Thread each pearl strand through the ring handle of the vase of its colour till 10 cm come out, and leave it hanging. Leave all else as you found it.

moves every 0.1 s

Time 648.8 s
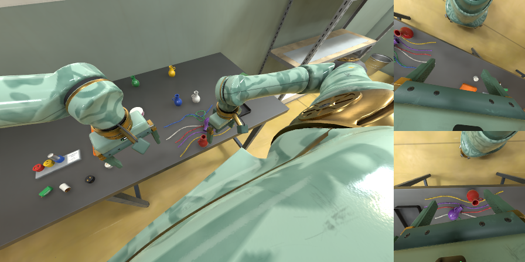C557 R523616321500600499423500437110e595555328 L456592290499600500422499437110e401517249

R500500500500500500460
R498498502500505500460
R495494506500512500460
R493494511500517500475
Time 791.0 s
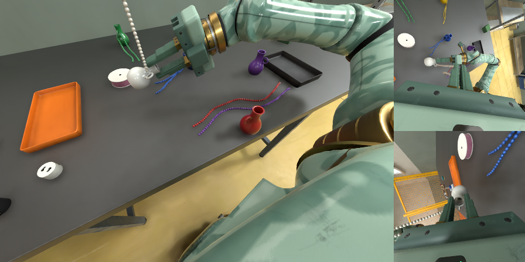C557 R473545320410540484537591518023e595532328 L473483313544577546589456487004e424487238

hold
hold
hold
hold
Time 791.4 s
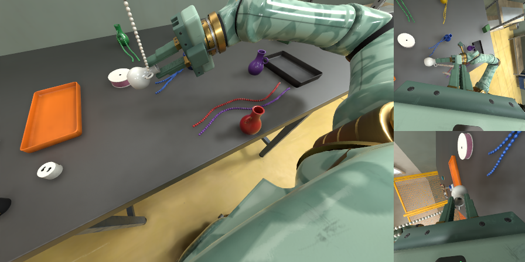C557 R473545320410540484537591518023e595532328 L473483313544577546589456487004e424487238

hold
L501502499
L501505499
L500505499
L500504499
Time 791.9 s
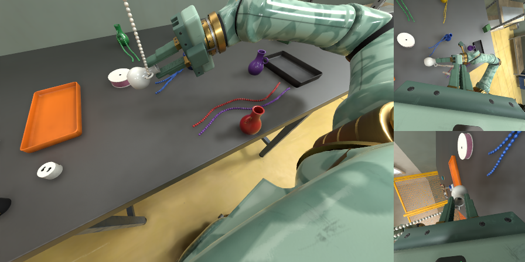C557 R473545320410540484537591518023e595532328 L473485313544577546589456487004e422488238

L500504499
L500505499
L500507499
L501510499e493510504
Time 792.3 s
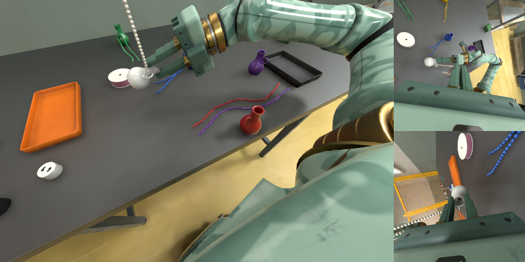C557 R473545320410540484537591518023e595532328 L473487313544577546589456487004e421490238

L501518499
L500527499
L500537499
L500544499
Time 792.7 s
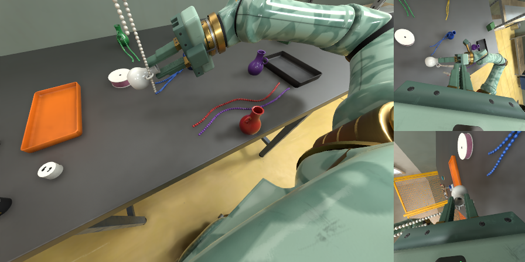C557 R473546320410540484537591518023e595532328 L473499314544577546589456487004e414498240

L500547498
L500548496
L499546488
L498542480
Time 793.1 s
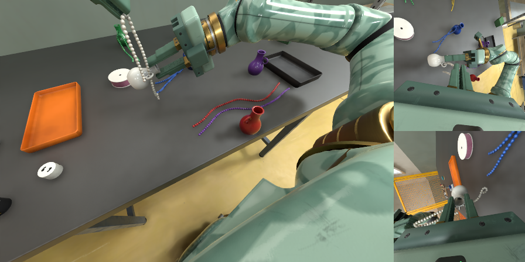C557 R473546320410540484537591518023e595532327 L472519312544577547589456487004e405511239

L496534472
L496528469
L497522475
L498517484
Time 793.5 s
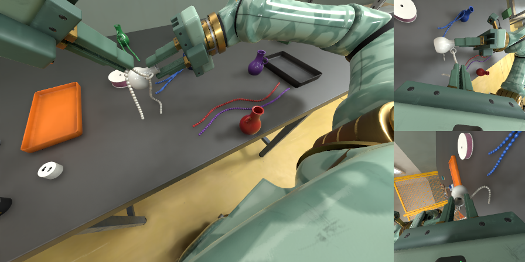C557 R473545320410540484537591518023e595532328 L471532301544576547589456487004e396520233

L499509492
L500503496
hold
hold
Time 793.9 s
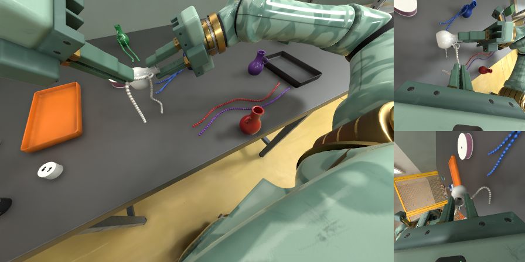C557 R473546320410540484537591518023e595532328 L471535299544577546589456487004e395522231

hold
hold
hold
hold
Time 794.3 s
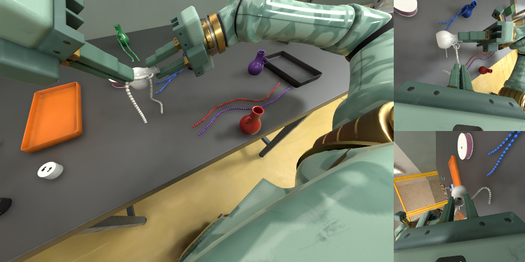C557 R473546320410540484537591518023e595532328 L471535299544577546589456487004e395522231

hold
hold
hold
hold
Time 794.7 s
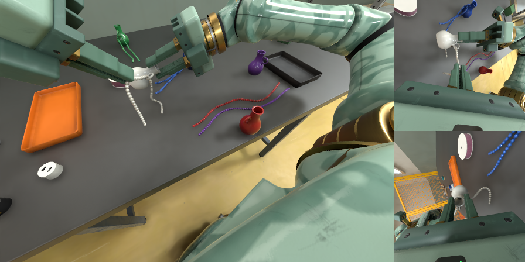C557 R473546320410540484537591518023e595532328 L471535299544577546589456487004e395522231

hold
hold
hold
hold
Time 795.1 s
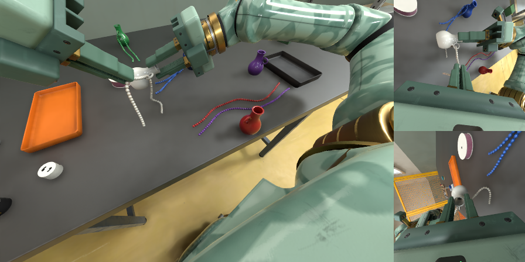C557 R473546320410540484537591518023e595532328 L471535299544577546589456487004e395522231

hold
hold
hold
hold
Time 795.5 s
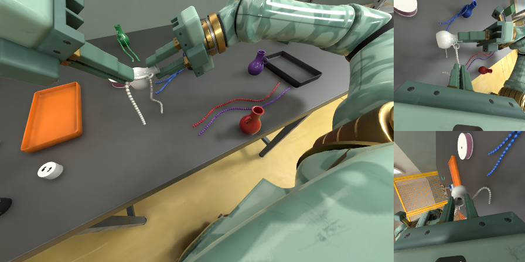C557 R473546320410540484537591518023e595532328 L471535299544577546589456487004e395522231

hold
hold
L500499499500500500518
hold
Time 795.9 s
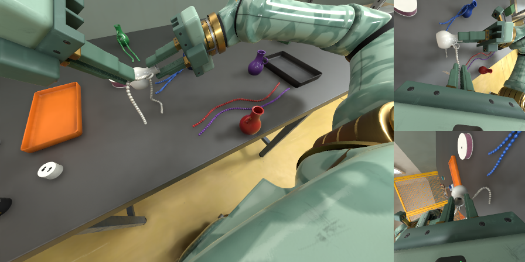C557 R473546320410540484537591518023e595532328 L471535299544577546589456487021e395522231

hold
hold
L500498499
R502499501499500499500 L496492494
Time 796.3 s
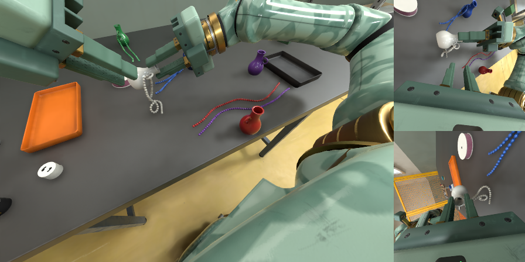C557 R473546320410540484537591518023e595532328 L470535299544577546589456487022e395522231

R504498503498501496500 L490484487
R508495508496503492500 L483477476
R513493512494505488500 L479474467
R518490515493507486500 L478477462
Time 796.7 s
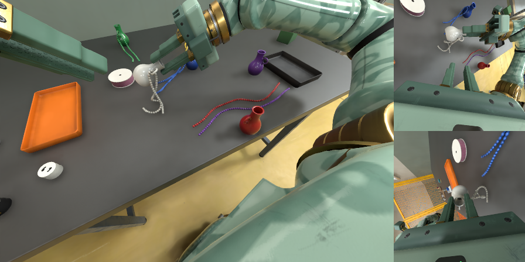C557 R476544324414549485548587511023e595531327 L464526290544577546589456487022e391518223

R521487516492508485500 L479482462
R523487517492508485500 L485488470
R523488518493508485500 L491493480
R523490519494509485500e496487501 L496497490
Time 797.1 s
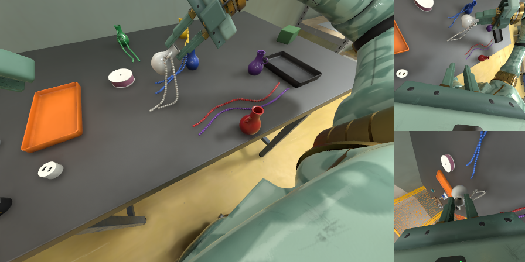C557 R486540331425565488566575495023e595527327 L457521277545577546589456487022e386517212

R523491519494510485500
R523494520494511485500
R522499522495511485500
R520502523495511485500
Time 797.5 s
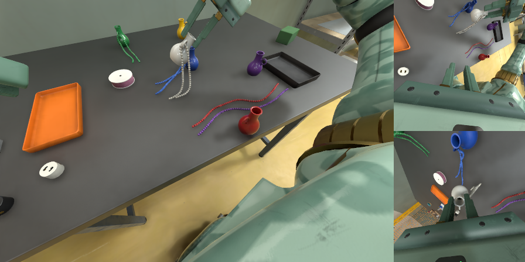C557 R495538340440579492579558479023e593524328 L456521277545577546589456487022e386518211

R520503522496511485500
R519506522497511485500
R519509523497512485500e492490502 Le499500500
R518511523498513485500
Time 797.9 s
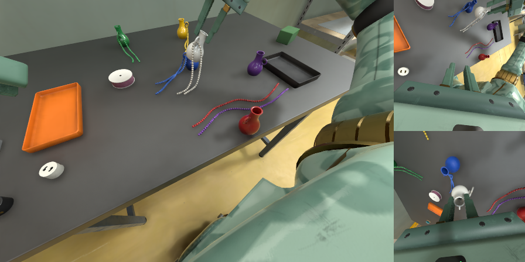C557 R503540349457590496584538463023e590520329 L457521277545577546589456487022e386517211

R517511523499513485500
R517512522499513486500
R517513521499513486500
R516513521500513486500
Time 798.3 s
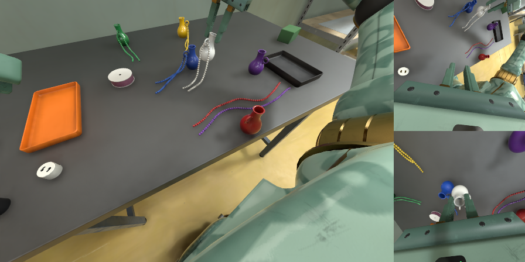C557 R510545359477597501582520446023e586517330 L457520276545577546589456487022e386516211

R516512520501514486500
R516511518502514486500
R516511516502513487500
R515510514503513487500
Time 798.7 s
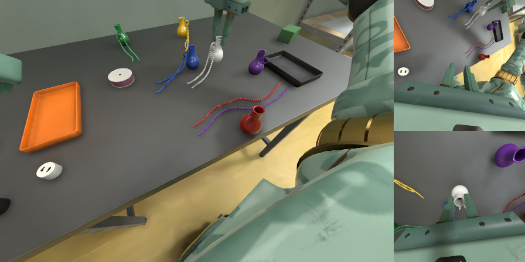C557 R517550367497600505572506431023e582514332 L457520276545577546589456487022e386516211

R514509512503511489500
R511508509502507493500
R508508506
R505505503
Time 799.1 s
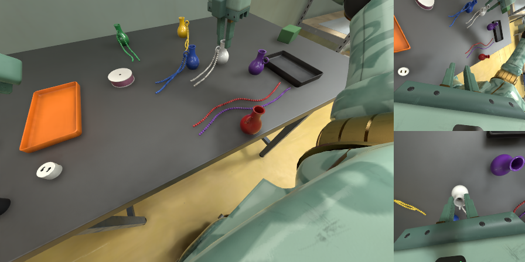C557 R522554371509599508565500424023e580514332 L457520276545577546589456487022e386516211

R502501500500500500500
hold
hold
R500499499500500500531
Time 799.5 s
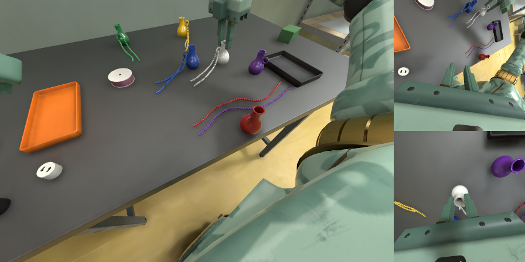C557 R522555371509599508565500424023e581514332 L457520276545577546589456487022e386516211

hold
hold
hold
R500496499 L504501501501502501503
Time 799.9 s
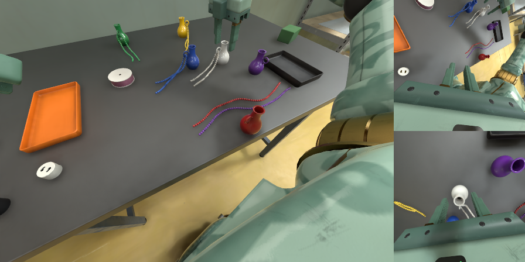C557 R522555371509599508564500424054e580514332 L457520276545577546589456487022e386516211

R500488499 L512504504502505503500
R502479501 L521509507503507504500
R507472504 L530513511503509505500
R514472509500499500500 L535516513503509505500
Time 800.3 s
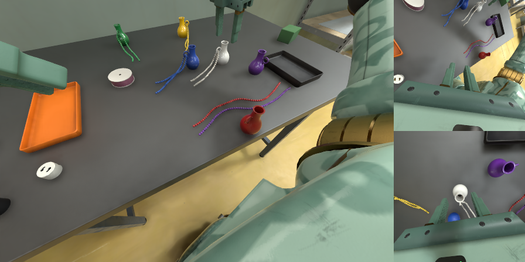C557 R523547372509599508564500424054e580511332 L465524279545578544589462477022e389516218

R522478515 L537517514503508505500
R525487517 L533516511503506504500
R522492514 L527512509503505502500
R514495509 L517507505502503501500
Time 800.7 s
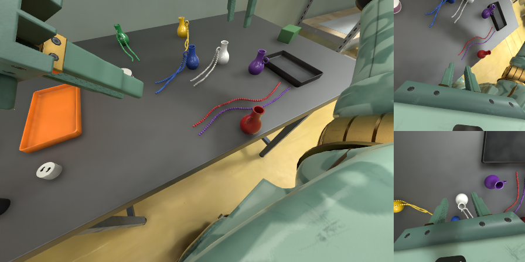C557 R532541378509599507565500424054e581510330 L478530285544579543589468467025e395515229

L507503502
R502499500
hold
hold
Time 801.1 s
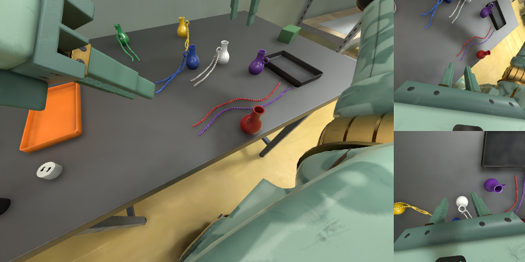C557 R534540379509599508565500424054e582510330 L480531285544579543589469466025e396515231

R500500500 L501500500
Re500496499
hold
Re501495499 Le501502499
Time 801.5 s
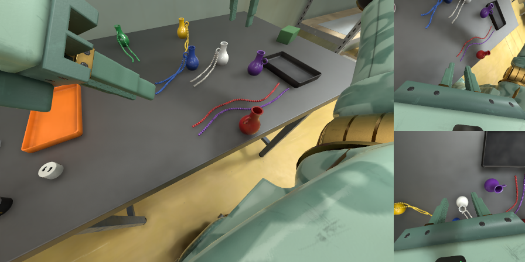C557 R533541380509599508565500424054e581510331 L480533286544579543589469466025e396516231

Re501495499 Le501501497
R500500500e501493498 L500500499e501497495
Re501493498 L500501499e500496494
Re501491498 Le501494493
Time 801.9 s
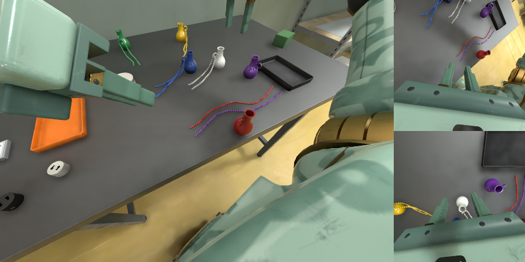C557 R531547382509599507565500424054e580513332 L478538288545579543588469466025e395521232

Re502489497 Le502493492
Re501488497 Le502493491
Re501488497 Le502492490
Re501487497 Le503491490
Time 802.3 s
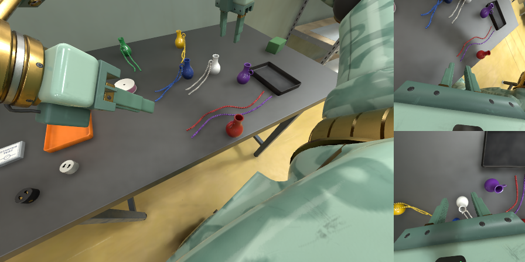C557 R528556386509599507565499424054e577517335 L475547293545579543588469466025e392527232

Re500486497 Le503491490
Re500486497 Le503491490
R501499500e500487497 Le503491490
Re500487497 Le504491491
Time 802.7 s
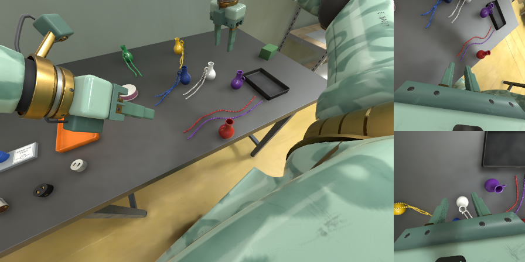C557 R525566391509599507565499424054e574520338 L471557297545579543588469466025e390532232

Re499486497 Le504491491
Re499486497 Le504490491
Re498487497 Le504490491
R500499500e498487497 Le505490492
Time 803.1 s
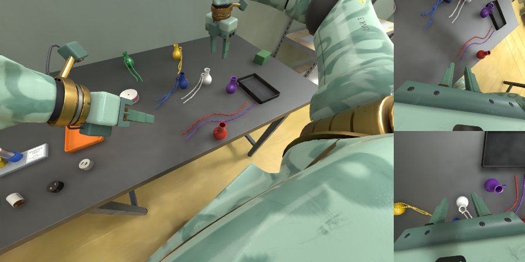C557 R522574394509599507565499424054e570522340 L468565300545579543588469466025e389536232

R500498500e498486497 Le505490492
Re498486497 Le505490492
Re497487497 Le505490492
Re497487497 L500499499e505490492
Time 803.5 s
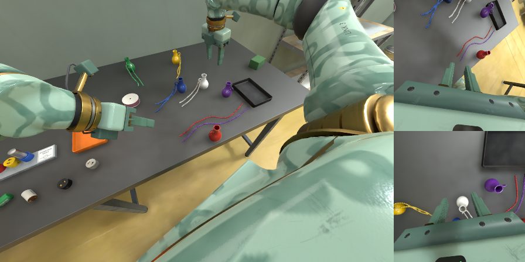C557 R518584398509599507565499424054e566527343 L465575304545579543588469465025e388542233

R501498500e497487497 Le505490493
Re497490497 Le504492495
Re498493498 L500499500e503494496
Re499495499 Le503496497
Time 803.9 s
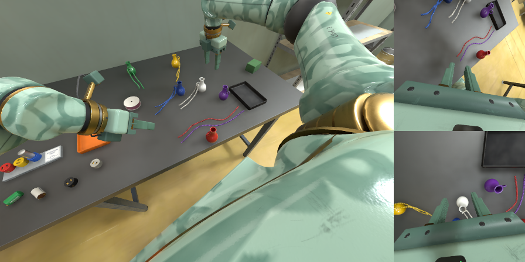C557 R517590400509599507565499424054e563529344 L463581307545579543588468466025e387545232

R500498500501500500500
R500498499 L501498499
hold
hold
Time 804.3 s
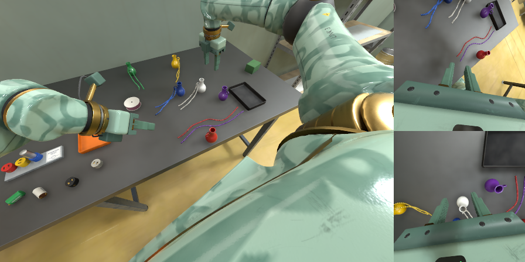C557 R516591401509599508565500424054e562529344 L463582307545579543588469466025e388545232

hold
R502496496498493499500 L504498501500501501497
R504494494497485498500 L507498504501502502500
R505493492496482498500 L511498507501504503500
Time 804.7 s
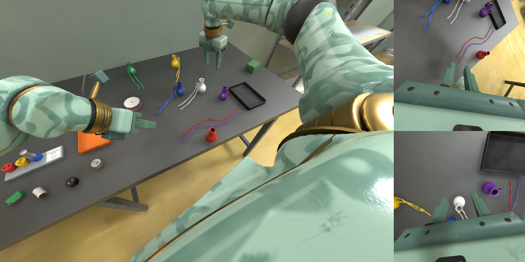C557 R517589399510599506575496434054e563529344 L465581308544579542588470463022e389545234

R505494491496482499500 L514498508501504504500
R505495491496481499500 L516500509501505505500
R506496491495481499500 L518502511502505505500
R506497491495482499500 L520505512502505505500
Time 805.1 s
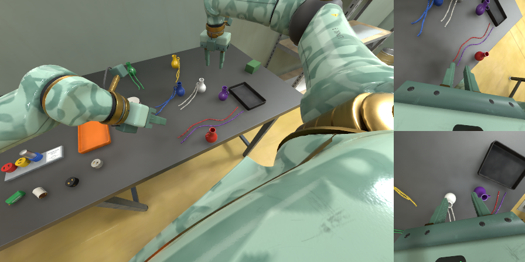C557 R520587396510599502590491457054e566529343 L472582313542581540587477457022e394543242

R506497491496482499500 L520506512502506505500
R506498490496482499500 L520508512502506505500
R506498490495482499500e505497498 L519510511502505505500
R507499490495482499500 L519512511502505505500
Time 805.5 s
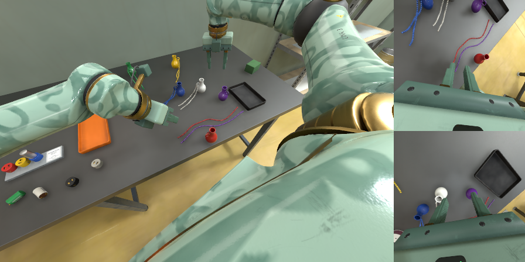C557 R522587392512599498598488483054e569530343 L480587318539584539585485449022e402542250

R506499490495482500500 L518514511501505505500
R507502490495482500500 L517516510501505504500
R506502491496482500500 L516516509501505504500
R506502490496482500500 L515516509501504504500
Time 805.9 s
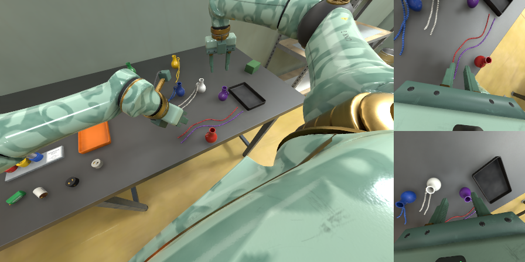C557 R524588388513599495599488511054e572530342 L487594322536586537581490442022e410543256

R506503489495482501500 L515517509502504504500
R507504490495482501500 L514519508502505504500
R507504491495482501500 L513520507501505504500
R506505491495482501500 L511520506501504503500
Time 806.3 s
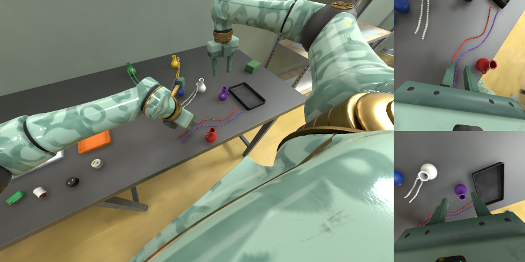C557 R527590384513599491592491537054e575532341 L493602326534587536577496437022e418546260

R506506490495482501500 L510518505501503503500
R506507491495482501500 L508516504501503503500
R506507491495482501500 L506514504501503502500
R505508491495482502500 L505511503500502502500
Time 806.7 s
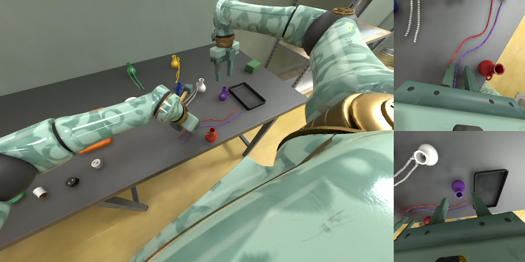C557 R530593380515598487579496561054e577534340 L496609328532588535575499433022e423550262

R505508492495484502500 L503508502500501501500
R503505495497490501500 L502504500
hold
hold
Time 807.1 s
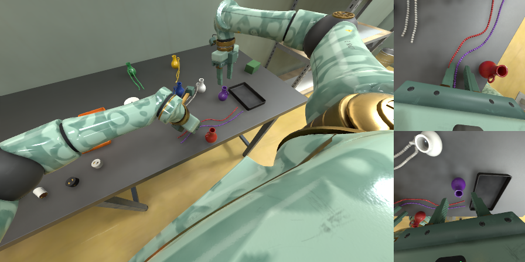C557 R531595379515598485571500570054e578536340 L496611328532588535574499433022e425551263

hold
R502506498 L500507501500500501493
R503514496500499500500 L499514502
R504519495 L499517502501501500500
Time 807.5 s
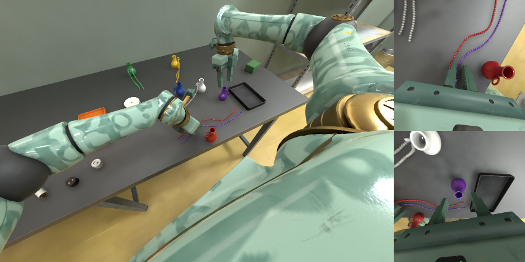C557 R531599378515598485571500571054e579537339 L496615329531588535574500433015e426552263

R503520495 L499514501
R503517496 L499509499
R502512497 L500504499
R501506498
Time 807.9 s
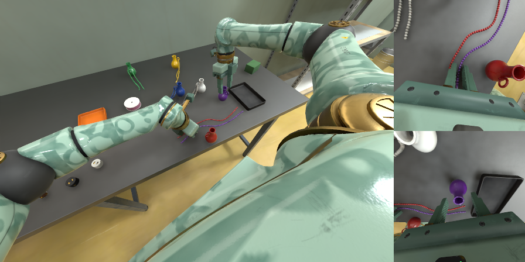C557 R532606376515598485571500571054e580540339 L496618329532588535574500432015e426555262

R500502499
hold
hold
R500499500500500501460 L500500500500500500485
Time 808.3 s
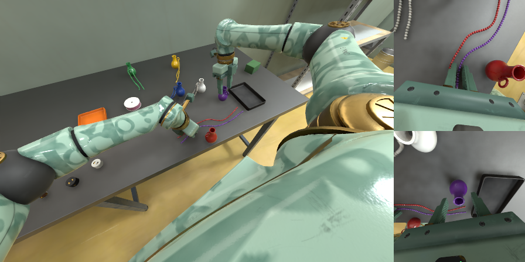C557 R532606376515598485571500571053e580540339 L496618329532588535574500432015e426555262

R500499500500500501460
R500499499500500500460
hold
hold
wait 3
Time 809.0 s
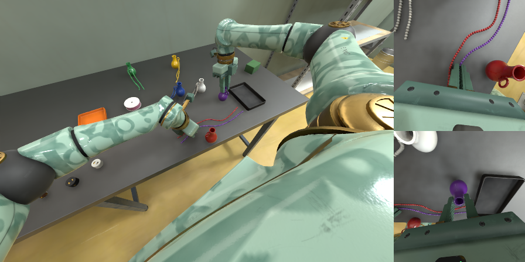C557 R532606376515598485571500571024e580540339 L496618329532588535574500432003e426555262

R500495500 L499488499499498500500
R499490499 L496475498498497499500
R496484499499502503500 L489462495497494497500
R491482498498504506500e502491499 L481455493496491495500
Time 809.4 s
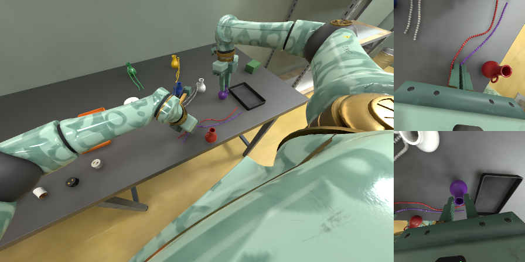C557 R532603376513598484571502570024e580539339 L494609328532588535577497436003e422550262

R487482497498506508500 L474452492495490494500
R485485496498506509500 L471453491495491494500
R482488496497506510500 L469453490495491494500
R479489495496506510500 L469452489495490494500
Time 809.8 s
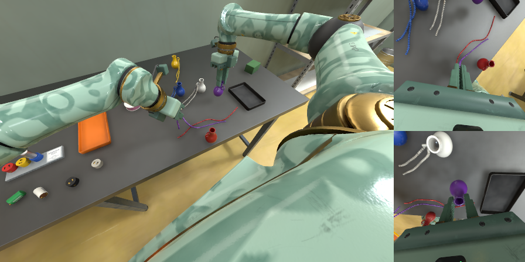C557 R525597375499598480576513564024e581537338 L482589325534588534585487448003e410540257

R477491493496506510500 L470451490495490495500
R477493491497506510500 L474451491494490495500
R476495490497506509500 L482451494494490494500
R475496489496506510500 L489453496494490494500
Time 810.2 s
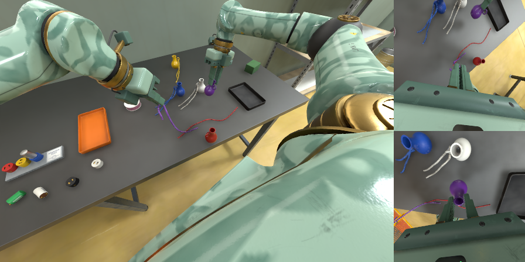C557 R517595372485596476578526557024e581537339 L472571322536587533589477461003e403530251

R474497487495506510500 L495464498496493496500
R475499485496506510500 L499475499498496498500
R475499484496506510500 L500486500499498499500
R476500483495506510500 L500491500
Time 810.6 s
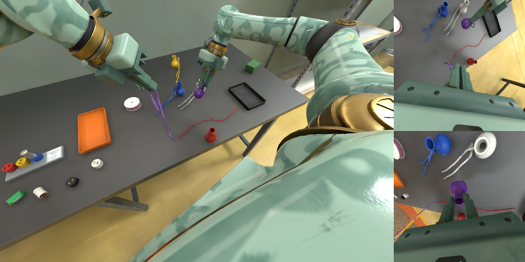C557 R504594366468590472578542546024e581539338 L470557321538587532591471471003e403524250

R477501482495506509500 L500495500
R477502480495506509500 L500495499
R478502478495505510500 L501495499
R479503478495505510500e504503498 L501494499500499500500
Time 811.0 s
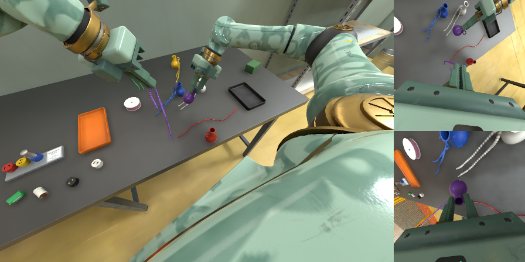C557 R494595358454583469575555536024e582541338 L470555321538587532591471471003e403523250

R481504477495505510500 L500494499
R482503476495506510500 L500495500500500500500
R483503476494505509500 L500495500
R484504476494505509500 L501493499
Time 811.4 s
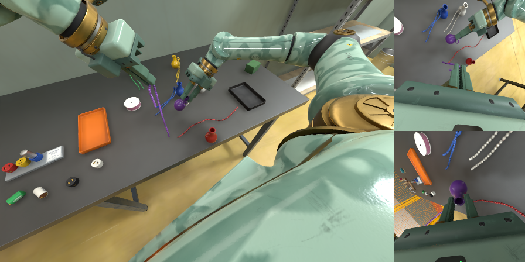C557 R487597349442575468570566527024e585543336 L470554321538587532591470472003e404522250

R485504476494505510500 L500486499
R486503476494505510500 L500478499
R488503476494505509500 L500464499
R488503477494504509500 L500453499
